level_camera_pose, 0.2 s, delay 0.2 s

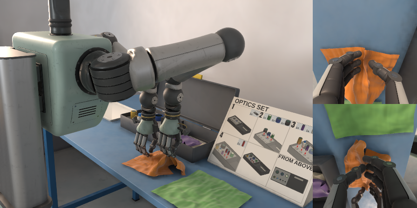R 70 562 1157, 0 100 0, -76 0 -65, 0, tips 0 -6 143, 23 4 144, 0 11 147, -23 4 144. L -24 610 1267, 0 100 0, 76 0 65, 17, tips 0 18 145, 23 -16 147, 0 -16 147, -23 -17 147. Base. Camera 647, 1 30 95, 100 -2 0
R517641539500600500424500435000t500500500i500500500m500500500r500500500 L494652567500600500576500565017t500500500i500500500m500500500r500500500 B500500500

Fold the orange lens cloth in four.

R517643539500600500424500435000t500506498i500501500m500493497 L494657566500600500576500565042t500514500i500486500m500486500r500486500
